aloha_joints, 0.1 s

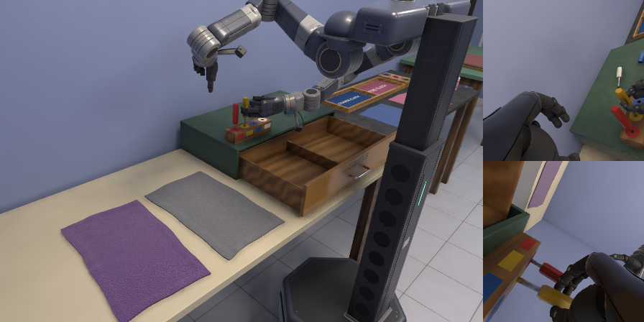R joints 7 53 -106 94 -41 -45 15, 436 199 1028, 96 25 -16, -25 97 3, 18, tips 15 28 125, 24 61 126, 6 62 125, -11 42 56, -22 41 51. L joints 4 111 104 95 -71 -116 -132, 441 368 1157, 23 -21 -95, -70 64 -31, 46, tips 15 -17 124, 24 -78 125, 6 -77 125, -10 -40 66, -21 -39 60. Torso joints 670. Base. Camera -460 1159 1538, 60 -63 -49, -71 -70 4
[0.063, 1.938, 1.808, 1.665, -1.247, -2.017, -2.312, 0.47, 0.015, -0.017, 0.124, 0.024, -0.078, 0.125, 0.006, -0.077, 0.125, -0.010, -0.040, 0.066, -0.021, -0.039, 0.060, 0.117, 0.917, -1.853, 1.648, -0.710, -0.777, 0.254, 0.19, 0.015, 0.028, 0.125, 0.024, 0.061, 0.126, 0.006, 0.062, 0.125, -0.011, 0.042, 0.056, -0.022, 0.041, 0.051, 0.670, 0.000, 0.000, 0.000]

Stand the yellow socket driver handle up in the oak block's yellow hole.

[0.063, 1.939, 1.808, 1.665, -1.247, -2.017, -2.312, 0.48, 0.015, -0.017, 0.124, 0.024, -0.077, 0.126, 0.006, -0.077, 0.125, -0.010, -0.040, 0.066, -0.020, -0.039, 0.060, 0.120, 0.905, -1.857, 1.639, -0.730, -0.773, 0.264, 0.03, 0.017, 0.043, 0.121, 0.022, 0.052, 0.123, 0.006, 0.056, 0.123, -0.011, 0.043, 0.056, -0.021, 0.041, 0.051, 0.670, 0.000, 0.000, 0.000]
